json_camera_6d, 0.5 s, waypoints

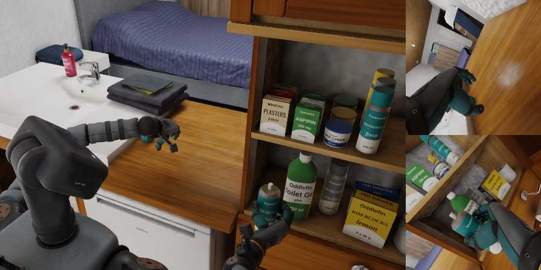R 177 188 922, -2 -53 85, 100 -1 1, 49, tips 15 16 124, 21 79 125, 4 80 125, -12 80 122, -27 77 109. L -134 25 1256, -21 52 83, -64 57 -52, 62, tips 15 -8 125, 24 -85 126, 6 -85 125, -10 -40 66, -21 -39 60. Camera 777, 0 -85 -53
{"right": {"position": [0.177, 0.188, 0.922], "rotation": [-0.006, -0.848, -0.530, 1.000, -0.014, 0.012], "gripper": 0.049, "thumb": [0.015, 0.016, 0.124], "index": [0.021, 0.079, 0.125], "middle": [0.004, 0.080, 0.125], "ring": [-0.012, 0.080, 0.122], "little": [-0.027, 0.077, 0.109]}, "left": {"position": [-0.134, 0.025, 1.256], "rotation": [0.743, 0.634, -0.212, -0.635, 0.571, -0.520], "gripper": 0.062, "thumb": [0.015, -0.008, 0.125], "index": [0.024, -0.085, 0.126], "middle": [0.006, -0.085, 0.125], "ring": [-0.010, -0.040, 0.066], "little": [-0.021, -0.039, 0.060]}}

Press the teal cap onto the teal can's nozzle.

{"right": {"position": [0.177, 0.187, 0.921], "rotation": [-0.006, -0.848, -0.530, 1.000, -0.015, 0.011], "gripper": 0.034, "thumb": [0.019, 0.065, 0.104], "index": [0.020, 0.051, 0.118], "middle": [0.004, 0.064, 0.121], "ring": [-0.011, 0.072, 0.121], "little": [-0.027, 0.075, 0.110]}, "left": {"position": [-0.205, -0.018, 1.379], "rotation": [0.798, 0.588, 0.135, -0.467, 0.744, -0.478], "gripper": 0.062, "thumb": [0.015, -0.008, 0.125], "index": [0.024, -0.085, 0.126], "middle": [0.006, -0.085, 0.125], "ring": [-0.010, -0.041, 0.066], "little": [-0.021, -0.039, 0.060]}}
